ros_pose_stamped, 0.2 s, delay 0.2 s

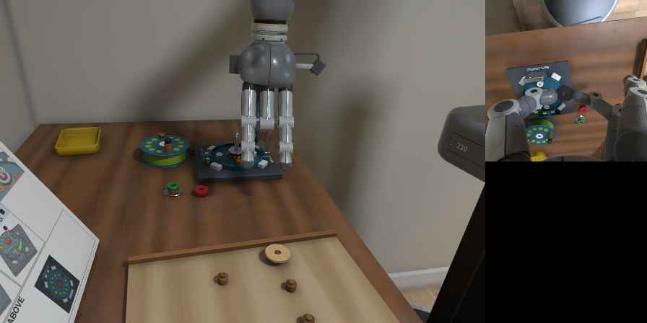R 404 -247 883, 2 6 -100, 30 95 7, 26, tips 0 -27 158, 30 108 170, 0 22 160, -30 110 169. Base. Camera 639 310 1143, -30 -84 -46, -95 32 5
pose: {position: {x: 0.4040, y: -0.2470, z: 0.8826}, orientation: {x: 0.150, y: 0.988, z: 0.033, w: 0.007}}
gripper: {position: 0.0255}
thumb: {thumb_x: 0.0000, thumb_y: -0.0272, thumb_z: 0.1579}
index: {index_x: 0.0303, index_y: 0.1083, index_z: 0.1697}
middle: {middle_x: 0.0000, middle_y: 0.0216, middle_z: 0.1596}
ring: {ring_x: -0.0303, ring_y: 0.1098, ring_z: 0.1691}
base: {forward: 0.0000, left: 0.0000, turn_left: 0.000}

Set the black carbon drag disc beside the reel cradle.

pose: {position: {x: 0.3798, y: -0.1912, z: 0.8523}, orientation: {x: 0.405, y: 0.912, z: 0.063, w: 0.030}}
gripper: {position: 0.0100}
thumb: {thumb_x: 0.0000, thumb_y: -0.0237, thumb_z: 0.1565}
index: {index_x: 0.0303, index_y: 0.1015, index_z: 0.1731}
middle: {middle_x: 0.0000, middle_y: 0.0166, middle_z: 0.1576}
ring: {ring_x: -0.0303, ring_y: 0.1112, ring_z: 0.1683}
